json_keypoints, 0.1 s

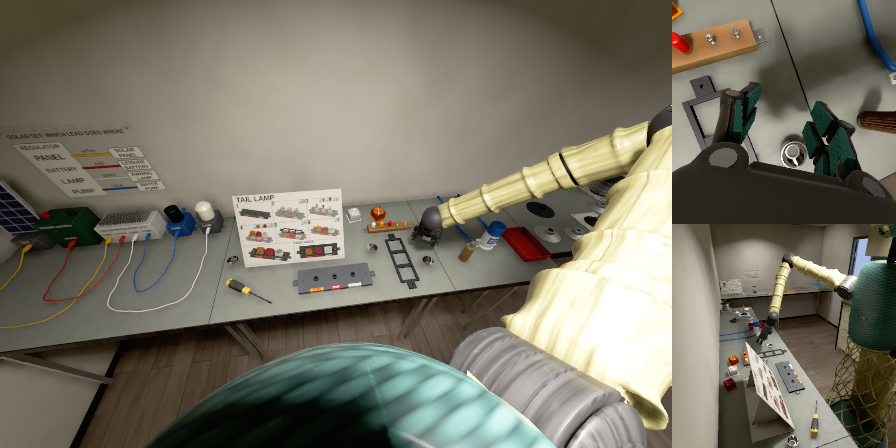R 557 -611 83, 30 -35 -89, -76 -65 0, 66. Base. Head -22 46. Camera 125 -31 808, 64 -26 -72, -37 -93 0
{"arm": {"points": [520.8, -568.8, 189.0, 589.7, -583.2, 82.6, 524.4, -639.5, 82.9]}, "base": [0.0, 0.0, 0.000], "head": [-0.383, 0.804]}

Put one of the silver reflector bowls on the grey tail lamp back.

{"arm": {"points": [514.2, -567.1, 189.0, 583.0, -581.6, 82.6, 517.4, -637.6, 82.8]}}
